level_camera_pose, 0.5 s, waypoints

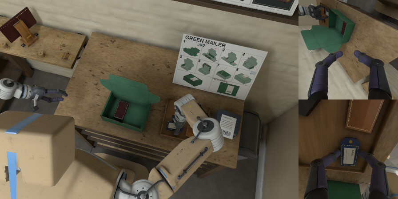R 140 1191 367, -5 100 1, -12 0 -99, 46, tips 0 -28 146, 0 34 146. L -416 1012 454, 73 67 15, -66 74 -14, 28, tips 0 23 146, 0 -22 147. Base. Camera 2073, 0 92 40, 100 0 0
R535798342495600501488500401046t500500500i500500500 L396753364573567515434574486028t500500500i500500500 B500500500

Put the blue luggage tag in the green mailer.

R535786342495600501488500401031t500505499i500493499 L396753363573567515434574486028
